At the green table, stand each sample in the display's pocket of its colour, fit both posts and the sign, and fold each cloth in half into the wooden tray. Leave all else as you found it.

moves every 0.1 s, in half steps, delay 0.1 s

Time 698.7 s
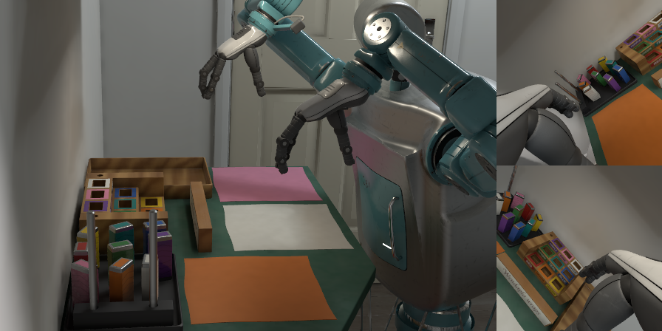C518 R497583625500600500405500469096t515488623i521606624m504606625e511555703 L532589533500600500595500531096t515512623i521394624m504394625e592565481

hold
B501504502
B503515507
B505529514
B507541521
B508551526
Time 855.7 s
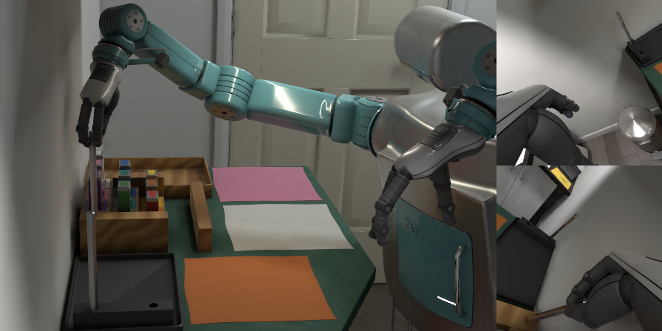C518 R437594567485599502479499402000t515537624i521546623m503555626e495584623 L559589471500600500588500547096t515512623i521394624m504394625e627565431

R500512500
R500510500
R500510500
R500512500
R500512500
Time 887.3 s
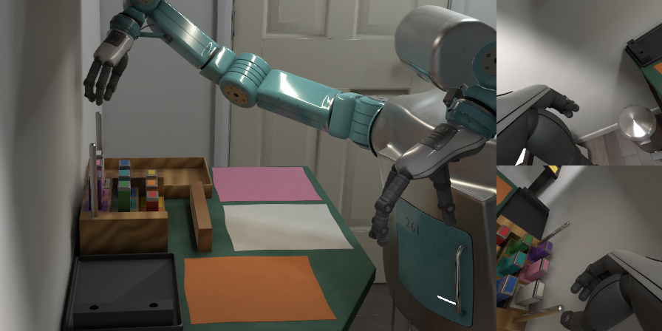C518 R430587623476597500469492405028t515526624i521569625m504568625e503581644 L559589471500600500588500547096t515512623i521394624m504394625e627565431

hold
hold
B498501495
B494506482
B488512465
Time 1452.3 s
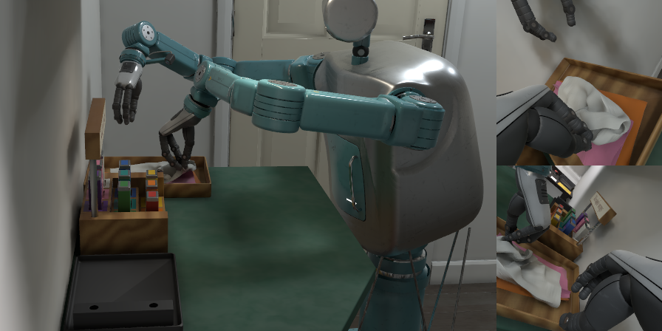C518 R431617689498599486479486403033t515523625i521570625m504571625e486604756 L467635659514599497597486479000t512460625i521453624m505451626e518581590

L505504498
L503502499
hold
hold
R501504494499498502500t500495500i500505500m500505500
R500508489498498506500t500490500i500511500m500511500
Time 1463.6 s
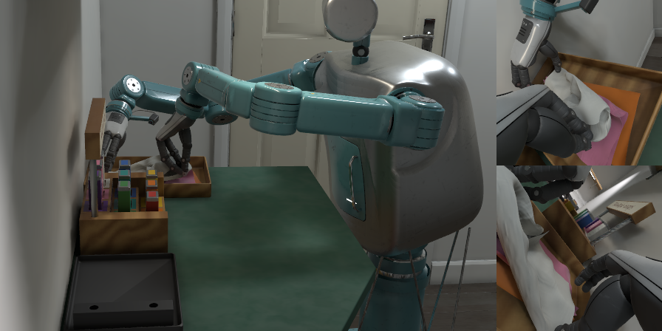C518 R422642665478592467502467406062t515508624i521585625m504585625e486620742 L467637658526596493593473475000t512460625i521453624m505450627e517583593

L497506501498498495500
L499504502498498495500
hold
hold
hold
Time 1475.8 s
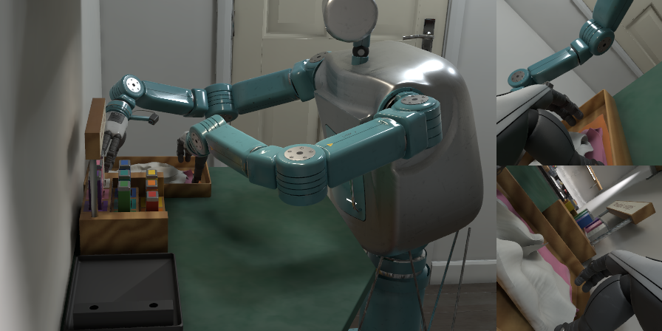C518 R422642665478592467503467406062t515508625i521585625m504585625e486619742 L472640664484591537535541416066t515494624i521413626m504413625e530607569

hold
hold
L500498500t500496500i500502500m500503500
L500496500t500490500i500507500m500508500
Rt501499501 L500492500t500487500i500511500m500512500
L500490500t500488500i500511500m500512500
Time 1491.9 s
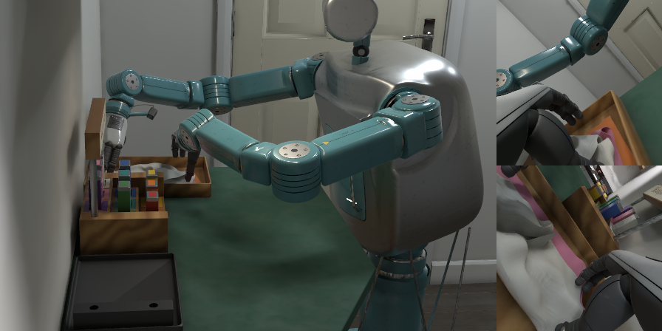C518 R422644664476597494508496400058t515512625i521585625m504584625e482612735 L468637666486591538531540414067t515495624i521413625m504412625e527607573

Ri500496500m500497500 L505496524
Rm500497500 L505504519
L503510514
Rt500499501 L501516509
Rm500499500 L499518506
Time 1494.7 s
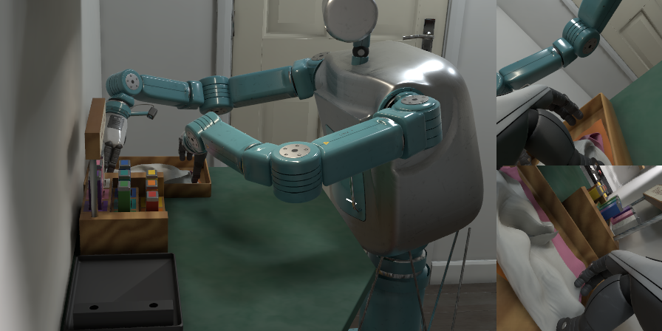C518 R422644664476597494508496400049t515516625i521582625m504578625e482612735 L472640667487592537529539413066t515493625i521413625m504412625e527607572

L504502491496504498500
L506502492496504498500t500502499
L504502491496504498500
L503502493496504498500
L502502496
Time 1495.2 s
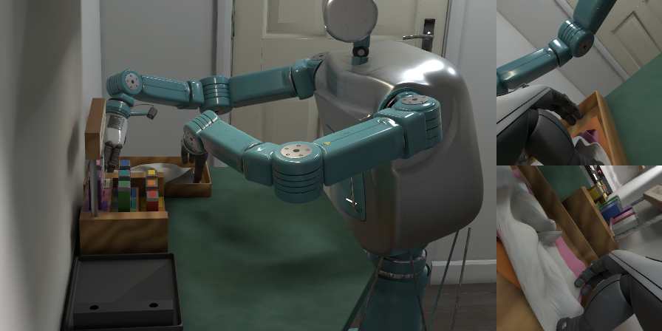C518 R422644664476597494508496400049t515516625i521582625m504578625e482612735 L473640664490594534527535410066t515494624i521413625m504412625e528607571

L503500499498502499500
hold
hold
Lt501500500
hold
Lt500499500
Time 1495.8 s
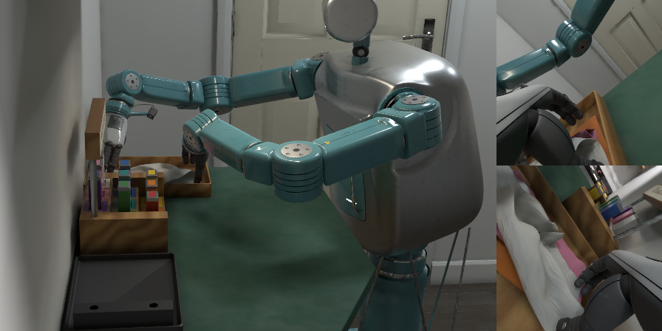C518 R422644664476597494508496400049t515516625i521582625m504578625e482612735 L474640664491594533526534410067t515494624i521413625m504412625e528607571

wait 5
Ri501499500 L498498499
Rt500496500i501501500m500504500 L499494497
Rt500492500i500504500m500508500 L497486497502500501500
Rt500491500i500505500m500509500 L493480497504500502500
Rt500493500i500505500 L481476494504498502500
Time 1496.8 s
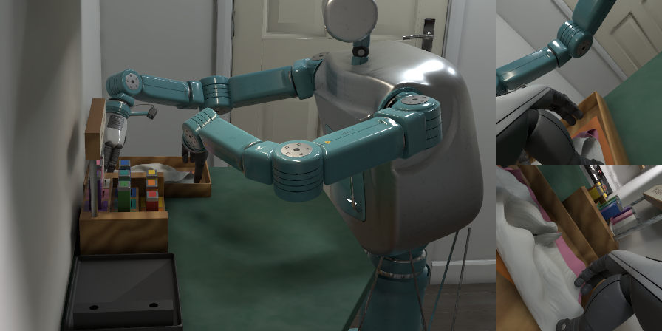C518 R422644664476597494508496400054t515513625i521583625m504581625e482612735 L474639664490594533526535410066t515494624i521413625m504412625e528606571

Ri500504500 L467478490504496502500
L454484487504494500500
Ri501503500 L445492485504494500500
L445500487504496502500e487502525
L449508491501496503500
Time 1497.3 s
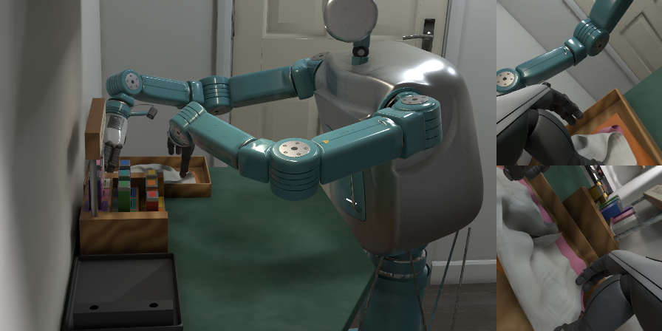C518 R422644665476597494508496400066t515507625i521587625m504587625e482612735 L464634661489592537529538412066t515494624i521413625m504412625e526607573

L460512496499494502500
Ri500501500 L471516501500494500500
L481516503
Ri500500499 L489516504
L494514504
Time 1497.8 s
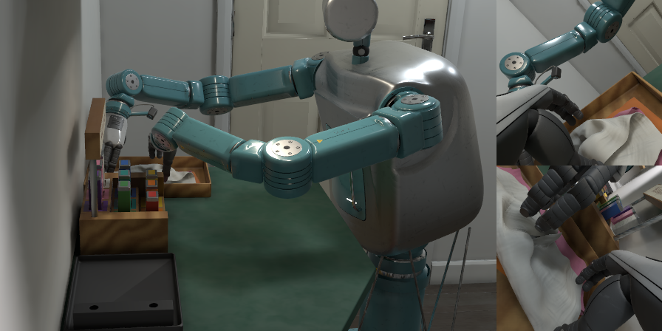C518 R422644664476597494508496400067t515506625i521589625m504587625e482612735 L455637660487592537532539414066t515494624i521413625m504412625e524608579

L497512503
Ri500500501 L499508502
L499504502
Ri500499501
hold
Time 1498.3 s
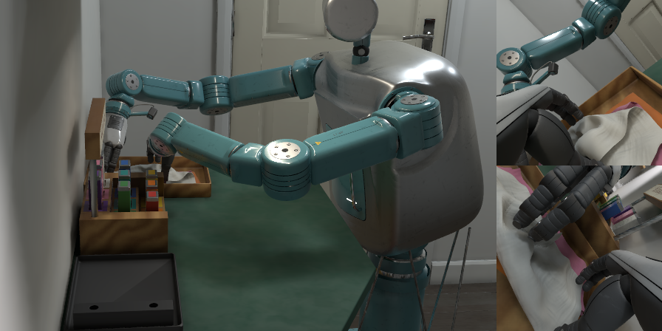C518 R422644664476597494508496400067t515506625i521588625m504587625e482612735 L454640661487592537532539414066t515494624i521413625m504412625e523610581

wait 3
R500504500 L500502500
hold
L502502501
Ri501499500 L504502500
L506502501
L510500502
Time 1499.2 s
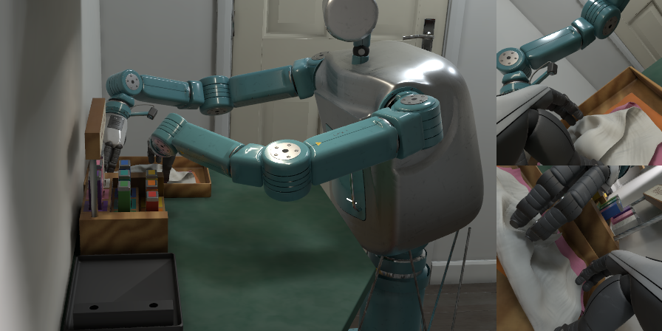C518 R422644664476597494508496400066t515506625i521588626m504587625e482612735 L454640661487592537532539414066t515494624i521413625m504412625e523610580

L514500502
L516500503
Ri500499499 L520500504
L522500505
L521500502
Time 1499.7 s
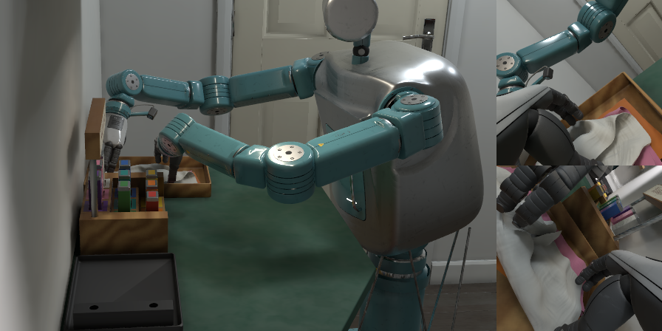C518 R422645664476597494508496400066t515506625i521587625m504587625e482612735 L459640662486592537532539414066t515494624i521413625m504412625e525610577

Rt500500499 L518500503e504492486
L514500502
Ri500500501 L512502503
L508500501
Ri500499501 L506500501
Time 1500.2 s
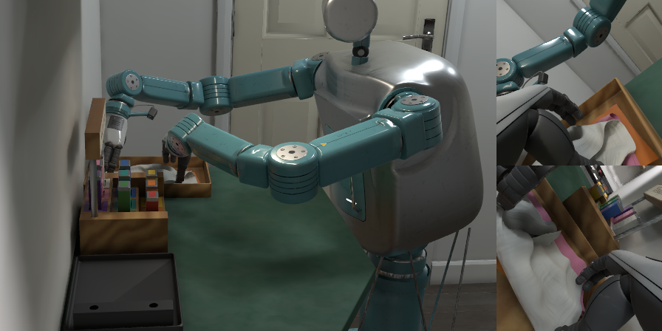C518 R422645664476597494508496400066t515506624i521588625m504587625e482613735 L463640663486592537532539414066t515494624i521413625m504412625e526609574

Rt500500501
hold
hold
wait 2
L497494501
L497484501
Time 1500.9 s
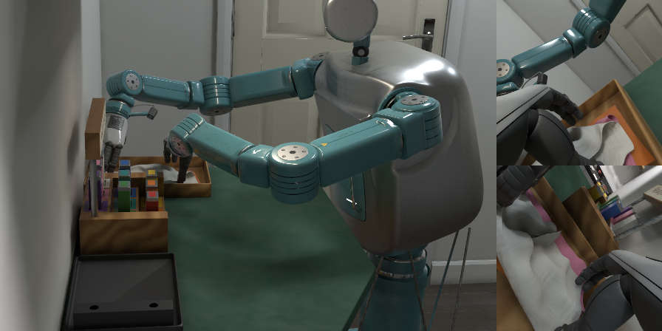C518 R422644664476597494508496400066t515506625i521587626m504587625e482613735 L464640663487592537532539414066t515494624i521413625m504412625e526609574

L492478503
L487476505
L478480510
Ri501500500 L470486515
L465496515
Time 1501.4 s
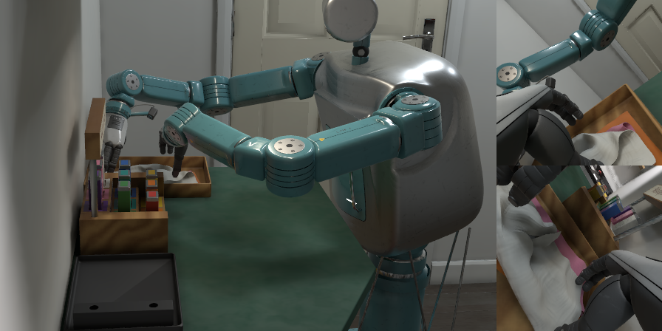C518 R422644664476597494508496400066t515506625i521587626m504587625e482613735 L460635664487592537532539414066t515494624i521413625m504412625e524606576

L466502514
Rt501500499 L472506510
L482508507
L490506502
Rt500499500
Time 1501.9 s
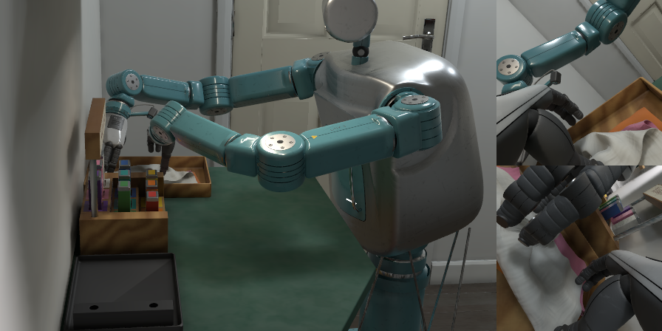C518 R422644664476597494508496400066t516507624i521587625m504587625e482613735 L453635667487592537532539414066t515494624i521413625m504412625e521607584

hold
Ri500499500
Rt500500501
L500502500
L495504496
L492508494
L490512493
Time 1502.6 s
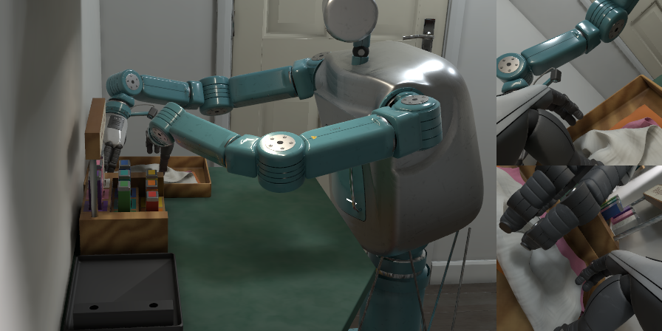C518 R422644664476597494508496400066t515506625i521587625m504587625e482613735 L452636667486592537532539414066t515494624i521413625m504412625e521607585

Rt499500500 L492514494
L495512496
Rt499500499 L498510499
L500510500
L500508500
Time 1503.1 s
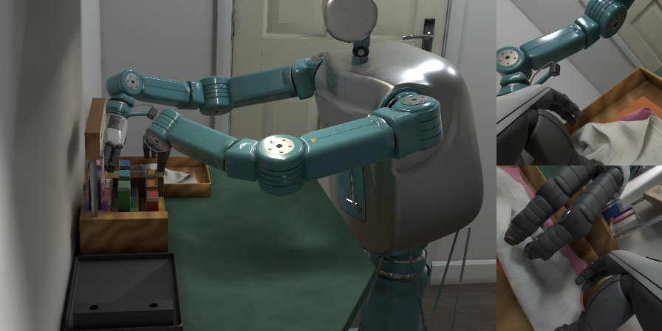C518 R422644664476597494508496400066t515506624i521587625m504587625e482613735 L451639666486592537532539414066t515494624i521413625m504412625e521609586

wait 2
Rt501500501
hold
L499502502
Ri500500499
Ri500501500 L500504500
Ri500501500
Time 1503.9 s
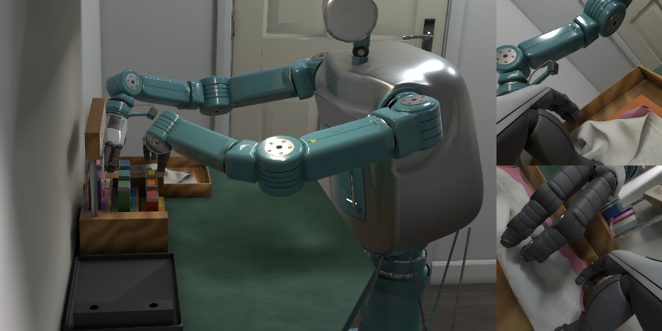C518 R422645664476597494508496400066t515506625i521587625m504587625e482613735 L451640666486592537532539414066t515494624i521413625m504412625e521610586

Rt500500499i500500501
L502502501
L504502502
Rt500499500i500499500 L506502501t500501500
L508500501
L511500500e502492490
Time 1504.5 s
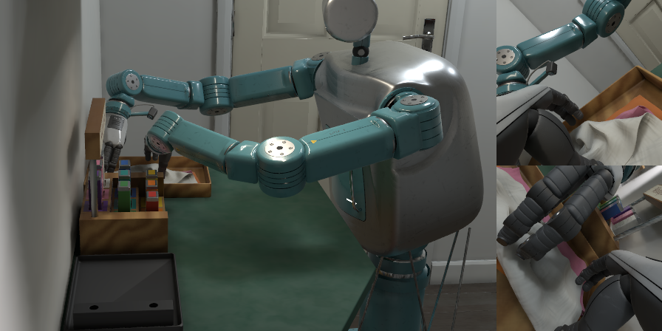C518 R422644664476597494508496400066t515507624i521587626m504587625e482613735 L452640666486592537532539414066t515493624i521413625m504412625e521610585

L511500500
L511500500
L512502503
Ri501500500 L510500502
L508500501t501500500
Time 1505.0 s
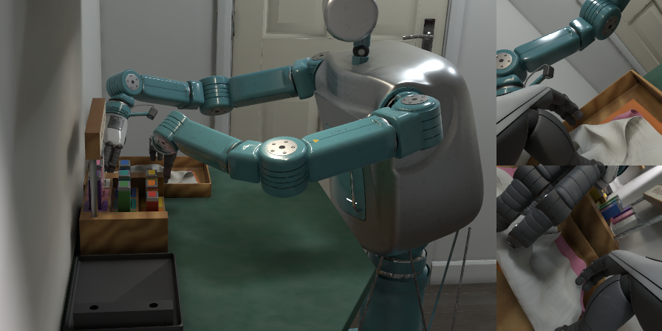C518 R422645664476597494508496400067t515506624i521587625m504587625e482612735 L455640666486592537532539414066t515494624i521413625m504412625e522609583

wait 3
L500502500
hold
L502502501
L506502501
L509502499
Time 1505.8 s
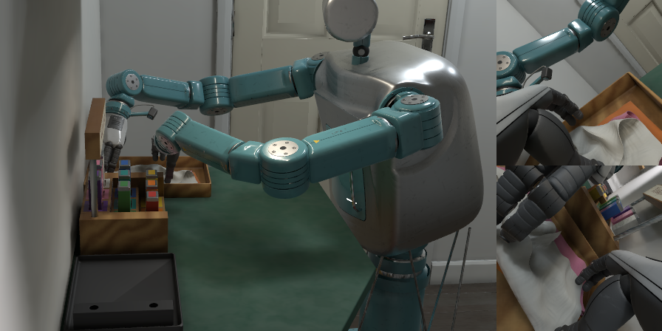C518 R422645664476597494508496400067t515506624i521587625m504587625e482612735 L456640666486592537532539414066t515494624i521413625m504412625e523609582

L511502500
L512502503
L510502502
L510500502
L511500500
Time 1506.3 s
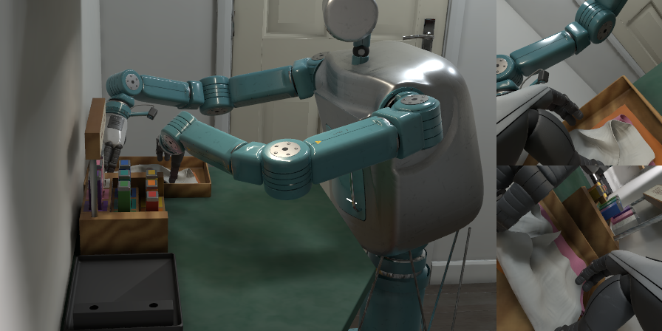C518 R422645664476597494508496400067t515506624i521587625m504587625e482612735 L459640667486592537532539414066t515493624i521413625m504412625e523609580

L513502501t500501501
L512502503
L510500502
L506502501
Lt502502500
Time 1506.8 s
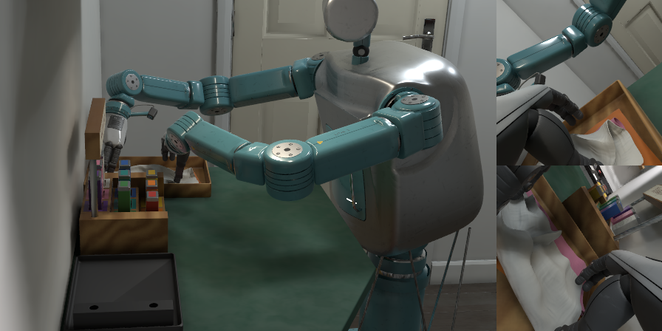C518 R422645664476597494508496400067t515506624i521587625m504587625e482612735 L462640667486592537532539414065t514493625i521413625m504412625e524609578

L502502501
hold
Ri500499499 Lt502502499
Rt500501501i500499500
Lt502502499
L502500501
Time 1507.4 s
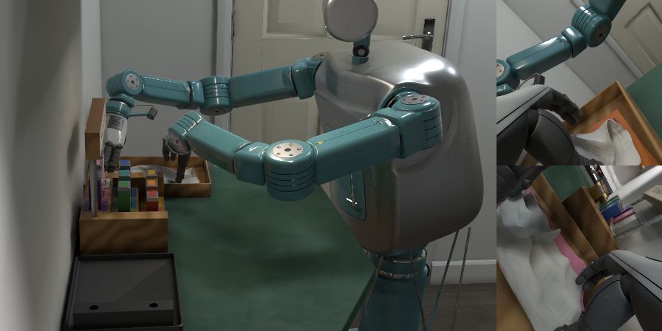C518 R422645664476597494508496400066t515506624i521587625m504587625e482613735 L462640667486592537532539414066t515494624i521413625m504412625e525609577

L506500501t502502500
Rt501500500 L508500501
Rt500501500i500497500m500499500 L508500501
Rt500506500i500494500m500497500 L510502502
Rt500511500i500491500m500496500 L513502501
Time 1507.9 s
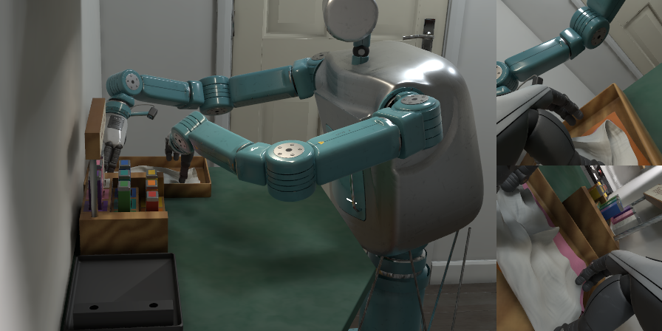C518 R422644664476597494508496400065t515507625i521587625m504587625e482612735 L464640668486592537532539414067t516495624i521413625m504412625e525609576

Rm500496500 L511500500t501501500
Rt501505499m500496500 L510500502
Rt500502499i500495500m500495500 L508502501
Rm500495500 L508502501t500500501
hold
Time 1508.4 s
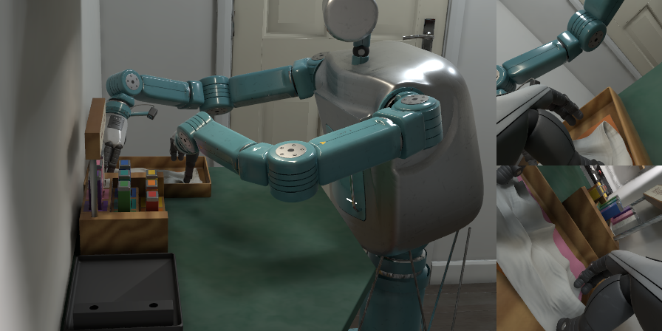C518 R423644664476597494508496400049t515516624i521580625m504580625e482612735 L467640668486592537532539414067t516494624i521413625m504412625e526608575

Ri500496500m500498500
Rm500498500
Rt500499500
hold
R500500500500500500500
Lt502501499
hold
Lt502502499
hold
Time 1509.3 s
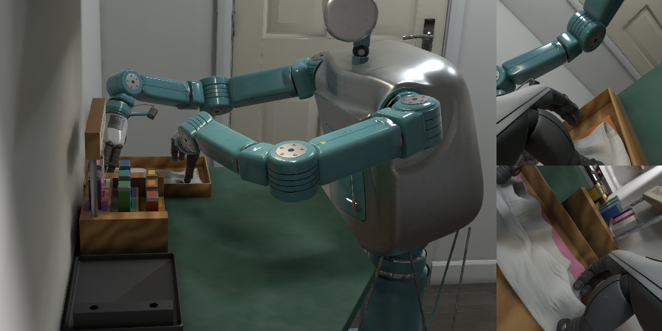C518 R423644664476597493508495400046t515516624i521577625m504576625e482613735 L468640668487592537532539414066t515493624i521413625m504412625e526608574

Rt500498500i500501500m500502500
Rt500493500i500507500m500508500
Rt500490500i500512500m500512500
Rt500490500i500512500m500511500
Ri501509500m500506500 Lt501501501
Rt500497500i501506499
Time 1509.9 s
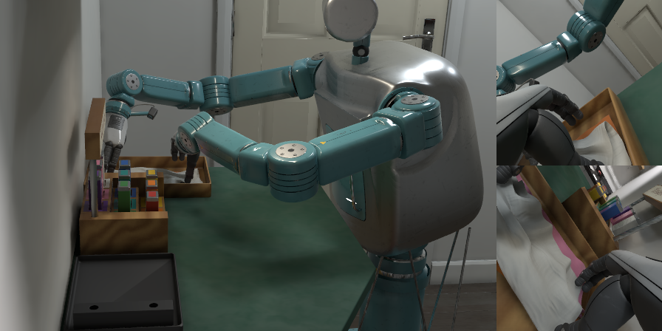C518 R423644664476597494508495400065t515507624i521587626m504587625e482612735 L468640668487592537532539414067t515494624i521413625m504412625e526608574

hold
hold
Ri500498500 Lt501501500
hold
Ri500497501
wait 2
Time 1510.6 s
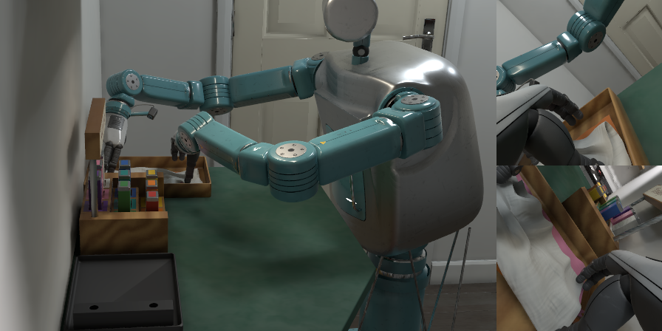C518 R423644664476597494508496400071t515504624i521590625m504589625e482612735 L468640668487592537532539414066t515494625i521413625m504412625e526608574

hold
L504502502
Ri499499500 L506500502
L507500503
L508502506
L508502506t501501499
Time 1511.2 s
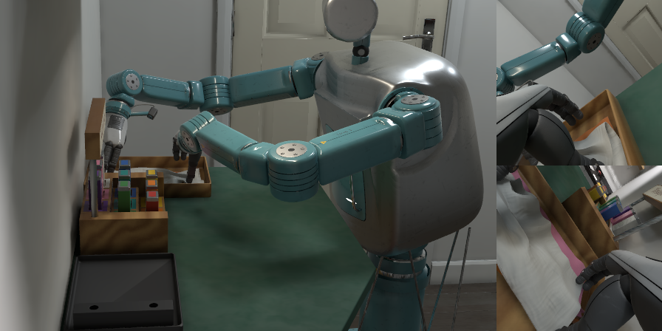C518 R423644664476597494508495400070t515504624i521589626m504589625e482612735 L469640668486592537532539414066t515494625i521413625m504412625e526608574

L509502504
L509502504
L507500503
Ri501500500 L506500502
hold
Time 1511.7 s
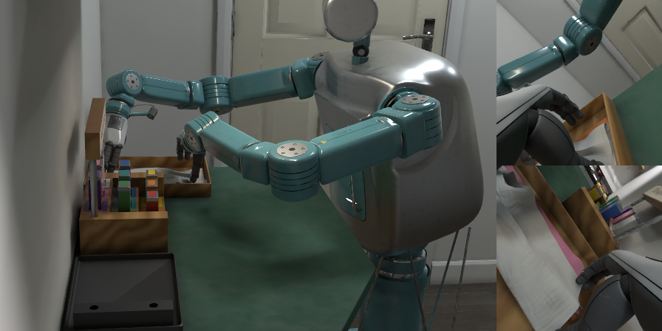C518 R423644664476597494508496400070t515504624i521589626m504589625e482612735 L471640669486592537532539414067t515494624i521413625m504412625e526607574

hold
Lt500500501
hold
R500498500509502499500 L499500502500498500500
R501496498517504501500 L497502501500496500500
R505496498517504501500 L498502499500494500500t501500500
R509498499511502500500 L498502499500490500500
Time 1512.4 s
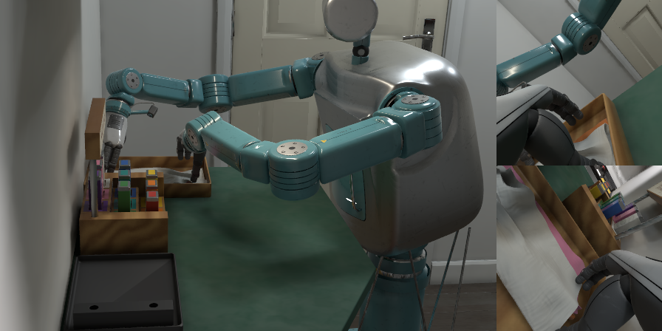C518 R423644664475597500507501400070t515504624i521589626m504589625e482611734 L471640670486592536533539414067t515494625i521413625m504412625e526607573

R511500500i499500500 L496502498500488500500
R512502503 L496500498500486500500
R512502503 L498502499500486500500
R512502503 L498500499502488501500e500486496
R508504501i501500500 L496500498502490501500
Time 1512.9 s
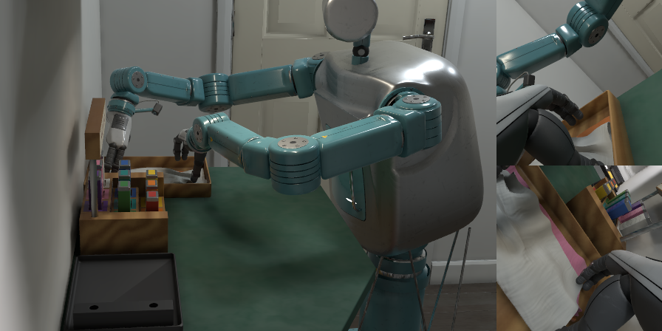C518 R425644665475597504506506400071t515504624i520589625m504589625e482610735 L470640669482592534542539418066t515494625i521413625m504412625e527604572

hold
R500506500 L500502500500498500500
L500502500500498500500
hold
Ri502500500
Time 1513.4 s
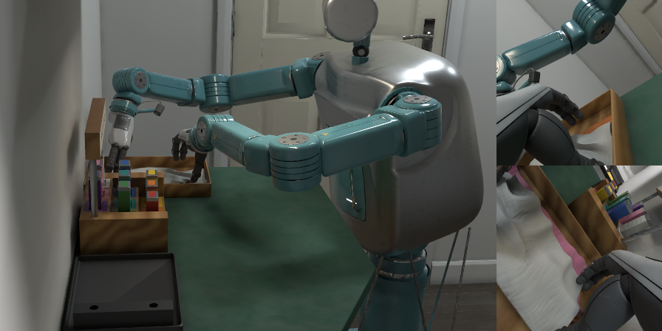C518 R426644665475597504506506400070t515504624i520589625m504589625e482611736 L470640669480592534546539420066t515494625i521413625m504412625e527602572

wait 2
R498504499
R496504500
R492504499
R487504499
R486504498
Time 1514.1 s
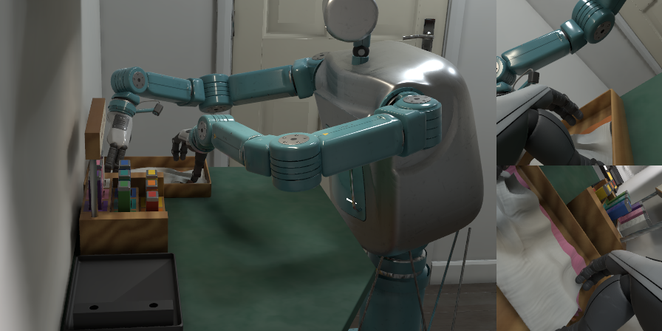C518 R425644665475597504506505400070t515504624i522589625m504589625e482611735 L470640669480592534546539420066t515494625i521413625m504412625e527603572

R487504499 L496502500
R487504499 L494502499
R486504498i499500500 L492502499
R487504499 L490502498
R487504499 L490502498
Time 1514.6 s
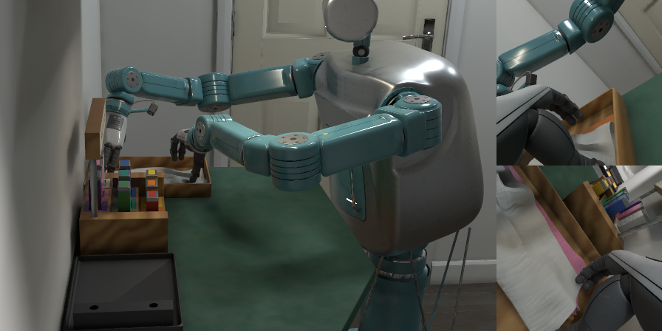C518 R422644664476597504506505400071t515504624i522589625m504589625e481610732 L469640669480592534546539420066t516494625i521413625m504412625e526603572

R489504500 L489502500t499501499
R489504500 L491502501
L494502499
R494504499 Lt498501500
hold
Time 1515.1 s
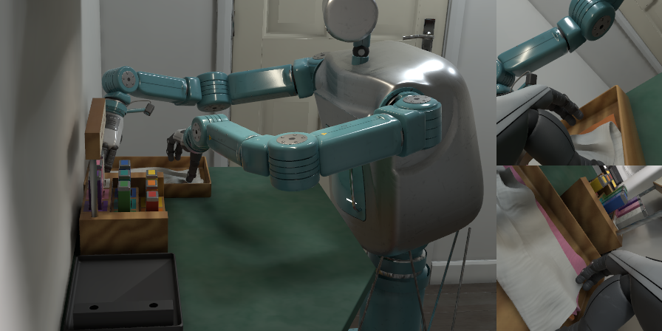C518 R420644664476597504506505400071t515504624i521590625m504589625e481609730 L467640669480592534546539420066t516494624i521413625m504412625e526603573

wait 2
Ri499499500
Lt499500501
hold
R499500502
R499494502i500500501 L498500499t500501500
R502484501 Lt500501500
R504472500
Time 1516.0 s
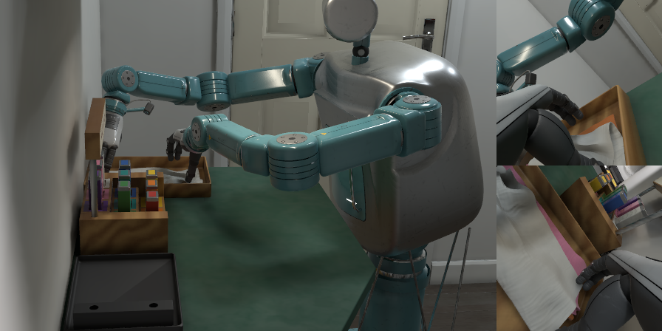C518 R420643664475597504506506400071t515504624i520590626m504589625e481608730 L467640668480592534546539420066t515494625i521413625m504412625e526603573

R508466501
R510464502i501500499 L502500501
R514466502 L506500502
R516472503 L508500501t500501499
R516480503 L510502502
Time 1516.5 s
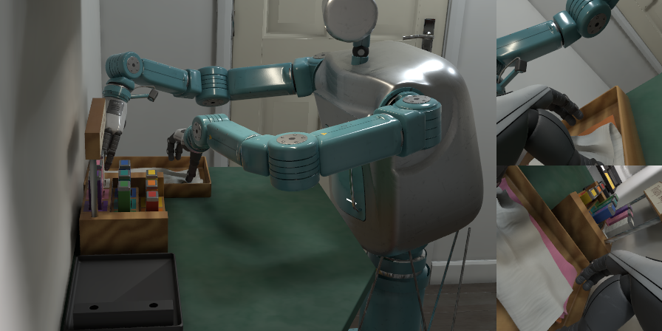C518 R423634664475597504506506400070t515504624i521589625m504589625e480605731 L467640669480592534546539420066t515494625i521413625m504412625e526603573

R513486501 L510502502
R508492501 L510500502
L508500501
L506500501
R500500500
